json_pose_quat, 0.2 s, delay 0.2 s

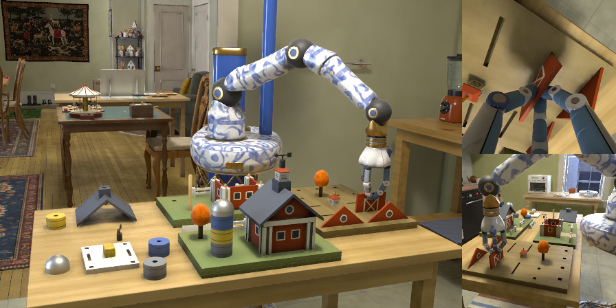R 422 462 55, 0 0 -100, 93 36 0, 3, tips 0 -11 148, 6 6 148, -7 6 147. Base. Camera 1931 75 488, -98 -3 -21, -3 100 2
{"arm": {"position": [0.422, 0.462, 0.055], "rotation": [0.000, -0.567, -0.824, 0.001], "gripper": 0.003, "thumb": [0.000, -0.011, 0.148], "index": [0.006, 0.006, 0.148], "middle": [-0.007, 0.006, 0.147]}, "base": [0.000, 0.000, 0.000]}

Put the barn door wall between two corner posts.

{"arm": {"position": [0.418, 0.428, 0.098], "rotation": [0.000, -0.563, -0.827, 0.000], "gripper": 0.000, "thumb": [0.000, -0.005, 0.145], "index": [0.007, 0.003, 0.146], "middle": [-0.008, 0.003, 0.146]}}
